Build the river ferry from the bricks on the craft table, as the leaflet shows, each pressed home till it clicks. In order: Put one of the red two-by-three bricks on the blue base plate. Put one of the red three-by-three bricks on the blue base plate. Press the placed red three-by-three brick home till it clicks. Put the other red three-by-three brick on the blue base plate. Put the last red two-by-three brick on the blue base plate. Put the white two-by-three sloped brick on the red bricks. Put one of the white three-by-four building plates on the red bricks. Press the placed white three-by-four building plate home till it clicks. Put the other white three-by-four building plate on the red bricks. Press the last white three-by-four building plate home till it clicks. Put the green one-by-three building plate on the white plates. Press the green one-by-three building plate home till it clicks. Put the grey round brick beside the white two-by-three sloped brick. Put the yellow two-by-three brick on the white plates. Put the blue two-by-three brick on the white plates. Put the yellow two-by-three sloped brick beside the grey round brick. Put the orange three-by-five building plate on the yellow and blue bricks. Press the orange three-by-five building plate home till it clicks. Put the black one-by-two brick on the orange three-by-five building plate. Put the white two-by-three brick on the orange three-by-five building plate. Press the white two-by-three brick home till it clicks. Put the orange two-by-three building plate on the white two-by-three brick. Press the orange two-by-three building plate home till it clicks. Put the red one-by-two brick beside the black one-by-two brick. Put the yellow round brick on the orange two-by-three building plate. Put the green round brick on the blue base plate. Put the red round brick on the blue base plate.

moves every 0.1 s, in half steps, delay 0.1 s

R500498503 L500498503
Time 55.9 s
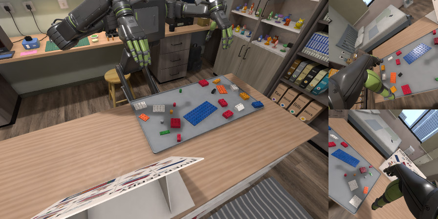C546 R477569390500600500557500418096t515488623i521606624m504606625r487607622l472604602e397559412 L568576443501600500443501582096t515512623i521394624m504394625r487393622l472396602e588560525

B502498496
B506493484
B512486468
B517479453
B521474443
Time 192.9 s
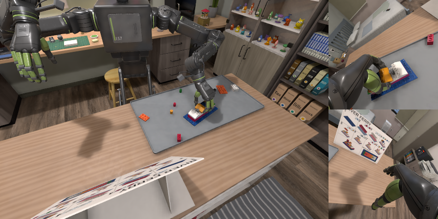C546 R401570364500600500516500401096t515488623i521606624m504606625r487607622l472604602e338559418 L549634384500600499436500577042t516482625i524426625m507426625r490457556l478458551e574583470

L498502501
L500502503
L500502503
hold
hold
L500508503
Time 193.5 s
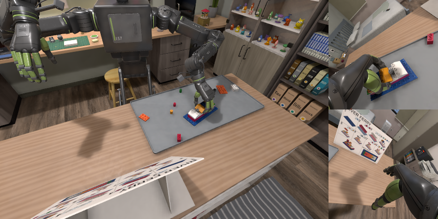C546 R401570364500600500516500401096t515488623i521606624m504606625r487607622l472604602e338559418 L549634384500600499436501577042t516482625i524426625m507426625r490457556l478458551e574583470

L500512503
L500516503
L501518502
L501522502
L501526502
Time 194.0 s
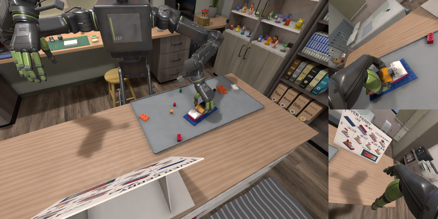C546 R401569364500600500516500401096t515488623i521606624m504606625r487607622l472604602e338559418 L549636384500600498436501577042t516483624i524427625m507426625r490457556l478458551e574583470

hold
L500526503
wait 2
L500512503t501482497i499509499m500508498
L500500503t501500500i500501500m500501500
L501500502t500502500i500498500m500498500
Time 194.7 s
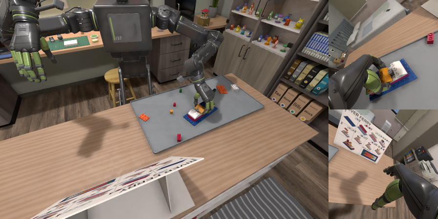C546 R401570364500600500516500401096t515488623i521606624m504606625r487607622l472604602e338559418 L549635384500600499436501576043t515483624i524426625m507426625r490457556l478458551e574583469

L500500503t500504500i500496500m500496500
Lt500507500i500491500m500491500r500501502l500501501
Lm500493500r501503503l501502505
Lt500503500i500496500r500502506l501501504
L500494500t500499500i500499500r500501504l501502504
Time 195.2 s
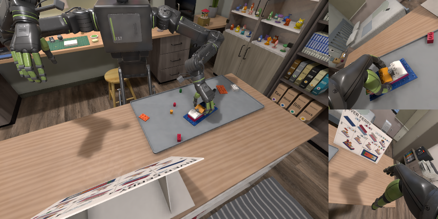C546 R401569364500600500516500401096t515488623i521606624m504606625r487607622l472604602e338559418 L549636384500600500436500577059t515491625i524418625m507417625r490459558l478460553e574583470

L500484500l501501504
L498472501r500500502l500501504
L500466503r500500502
L500466503r500500502l500500502
L498478501r500500502
